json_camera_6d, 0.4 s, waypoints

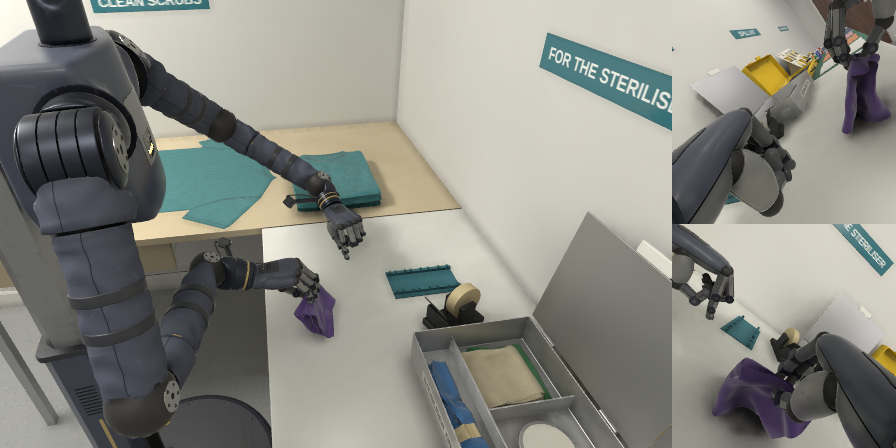R -65 150 979, 53 64 56, 82 -54 -16, 5, tips 15 39 123, 21 58 125, 4 59 125, -13 54 122, -28 56 109. L 30 80 1130, 26 96 8, -38 3 92, 0, tips 21 -44 80, 18 -45 123, 6 -44 74, -10 -40 66, -22 -39 60. Base. Camera 1611, -1 -83 -56
{"right": {"position": [-0.065, 0.150, 0.979], "rotation": [-0.202, -0.542, 0.816, 0.824, -0.544, -0.158], "gripper": 0.005, "thumb": [0.015, 0.039, 0.123], "index": [0.021, 0.058, 0.125], "middle": [0.004, 0.059, 0.125], "ring": [-0.013, 0.054, 0.122], "little": [-0.028, 0.056, 0.109]}, "left": {"position": [0.030, 0.080, 1.130], "rotation": [-0.887, 0.267, -0.378, -0.384, 0.029, 0.923], "gripper": 0.000, "thumb": [0.021, -0.044, 0.080], "index": [0.018, -0.045, 0.123], "middle": [0.006, -0.044, 0.074], "ring": [-0.010, -0.040, 0.066], "little": [-0.022, -0.039, 0.060]}, "base": [0.000, 0.000, 0.000]}

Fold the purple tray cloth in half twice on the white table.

{"right": {"position": [-0.087, 0.163, 0.983], "rotation": [-0.203, -0.547, 0.812, 0.789, -0.583, -0.195], "gripper": 0.000, "thumb": [0.016, 0.042, 0.122], "index": [0.021, 0.054, 0.124], "middle": [0.004, 0.058, 0.125], "ring": [-0.013, 0.054, 0.121], "little": [-0.028, 0.056, 0.109]}, "left": {"position": [0.030, 0.080, 1.130], "rotation": [-0.887, 0.266, -0.378, -0.384, 0.029, 0.923], "gripper": 0.000, "thumb": [0.021, -0.044, 0.080], "index": [0.017, -0.046, 0.123], "middle": [0.006, -0.044, 0.074], "ring": [-0.010, -0.040, 0.066], "little": [-0.022, -0.039, 0.060]}, "base": [0.000, 0.000, 0.001]}
